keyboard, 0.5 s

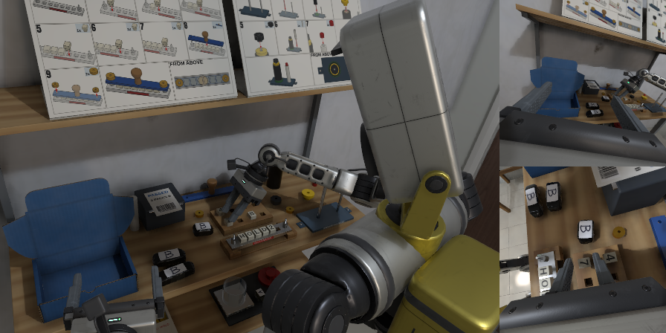R 7 712 890, -48 84 -27, -49 0 87, 37. L -173 512 447, -26 7 96, 97 4 26, 110. Base. Camera 774, 5 52 85, 100 -9 0

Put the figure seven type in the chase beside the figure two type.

R> d1 f15 w1
